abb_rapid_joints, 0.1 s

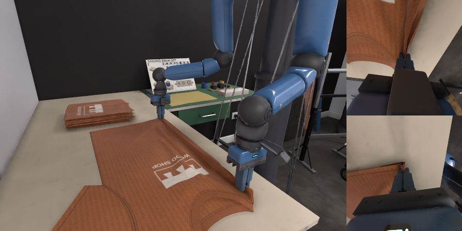R joints 28 -15 97 0 -82 -118, 302 -331 831, 0 0 -100, -100 0 0, 6. L joints 14 -19 100 0 -81 -104, 300 271 831, 1 0 -100, -100 0 -1, 6. Torso joints 830. Base. Camera 681 602 1214, -41 -84 -35, -90 44 0
T_ROB_R: MoveAbsJ [27.5,-15.1,97.1,0.0,-82.2,-117.7], vmax, fine, tool0;
T_ROB_R: g_MoveTo 6.3;
T_ROB_L: MoveAbsJ [14.2,-18.9,100.1,0.1,-81.0,-104.2], vmax, fine, tool0;
T_ROB_L: g_MoveTo 6.2;
Set_torso [830.2];
Set_base [0.0,0.0,0.0];

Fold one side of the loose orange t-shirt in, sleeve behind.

T_ROB_R: MoveAbsJ [27.5,-15.1,97.1,0.0,-82.3,-117.7], vmax, fine, tool0;
T_ROB_R: g_MoveTo 6.7;
T_ROB_L: MoveAbsJ [14.2,-18.6,99.9,0.0,-81.0,-104.2], vmax, fine, tool0;
T_ROB_L: g_MoveTo 7.0;
Set_base [-0.1,-0.1,0.0];
